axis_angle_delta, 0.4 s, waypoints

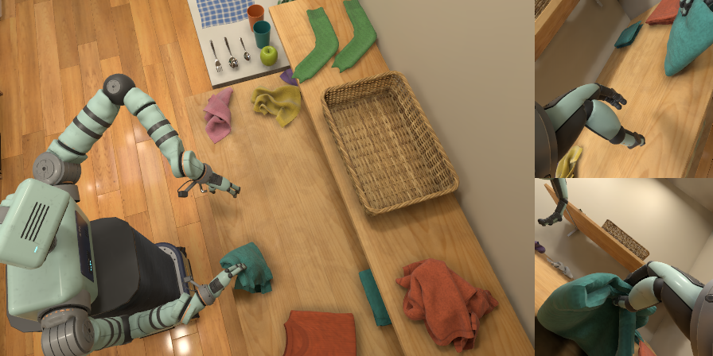R 535 -166 924, 78 26 -57, 56 12 82, 5, tips 12 30 105, 19 46 106, 7 49 106. L 544 87 941, 0 0 -100, -91 42 0, 61, tips 12 -3 105, 18 -76 105, 3 -76 105. Base. Camera 601 -382 2130, 7 37 -93, 96 -28 -4

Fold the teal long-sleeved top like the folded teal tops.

right position: 2.6 -1.2 3.1; rotation: -0.11 0.91 -0.40 3.4; gripper: 0.0; thumb: 0.6 3.4 -1.9; index: -0.3 -2.4 -1.3; middle: -0.3 -1.5 -0.8
left position: 0.0 0.0 0.0; gripper: 6.0; thumb: 0.0 0.0 0.0; index: 0.0 0.0 0.0; middle: 0.0 0.0 0.1
